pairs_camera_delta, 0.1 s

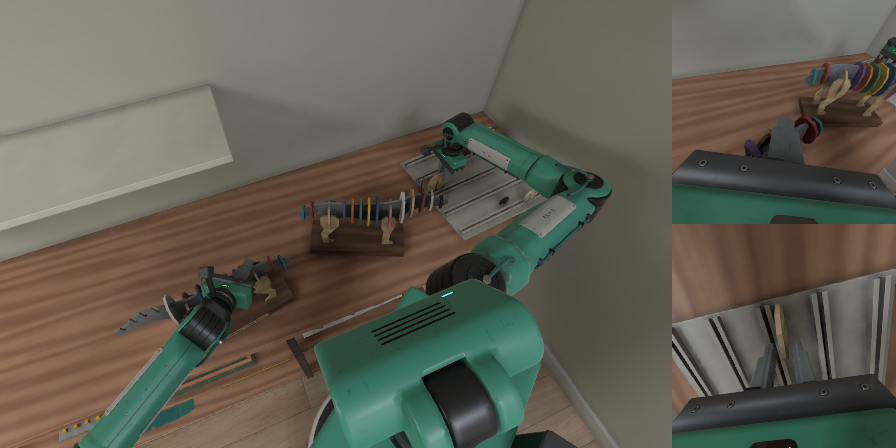R 367 -165 1193, 5 56 83, -39 -75 53, 22. L -223 104 878, 23 -51 83, 97 17 -17, 0. Base. Camera 994, -4 -55 -83

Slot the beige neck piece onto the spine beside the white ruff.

R: position x=-1 y=+0 z=+0 grip=-22 | L: position x=+1 y=+1 z=+1 rotation rx=-0.3 ry=+0.0 rz=+0.1 grip=+1 | base forward=+0 left=+0 turn_left=+0.0
